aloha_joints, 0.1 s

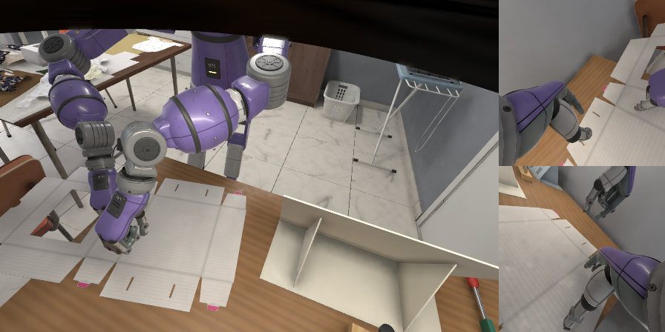R joints 75 38 -87 87 45 -39 38, 530 -93 32, -3 6 -100, 89 45 0, 72, tips 15 -12 123, 15 106 124, 6 43 75, -10 40 66. L joints 94 12 -91 55 64 -56 27, 635 27 126, -11 14 -98, -92 36 15, 18, tips 15 -24 124, 16 -69 125, 6 -44 74, -10 -40 66. Torso joints 493. Base. Camera 874 281 607, -75 -10 -66, -21 97 10
[1.647, 0.203, -1.594, 0.956, 1.120, -0.971, 0.479, 0.19, 0.015, -0.024, 0.124, 0.016, -0.069, 0.125, 0.006, -0.044, 0.074, -0.010, -0.040, 0.066, 1.309, 0.667, -1.510, 1.521, 0.790, -0.673, 0.665, 0.75, 0.015, -0.012, 0.123, 0.015, 0.106, 0.124, 0.006, 0.043, 0.075, -0.010, 0.040, 0.066, 0.493, 0.000, 0.000, 0.000]

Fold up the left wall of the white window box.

[1.558, 0.142, -1.594, 0.814, 1.088, -0.872, 0.431, 0.13, 0.016, -0.030, 0.123, 0.016, -0.063, 0.124, 0.006, -0.044, 0.073, -0.010, -0.041, 0.066, 1.308, 0.668, -1.510, 1.523, 0.787, -0.674, 0.668, 0.75, 0.015, -0.012, 0.123, 0.016, 0.106, 0.124, 0.006, 0.043, 0.075, -0.010, 0.040, 0.066, 0.493, 0.000, 0.000, 0.000]
